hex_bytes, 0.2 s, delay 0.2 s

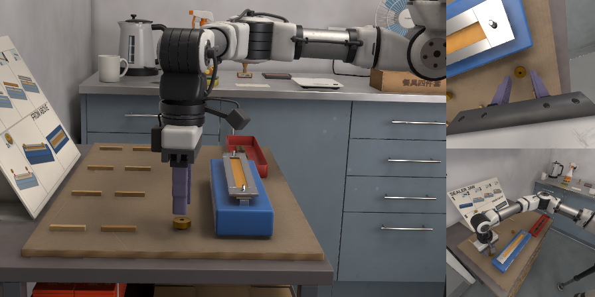R -52 292 882, 1 100 0, -6 0 -100, 40. Base. Camera 349, 1 23 97, 100 -4 0

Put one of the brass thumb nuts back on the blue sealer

7FE7F78C68008008009C4800800800
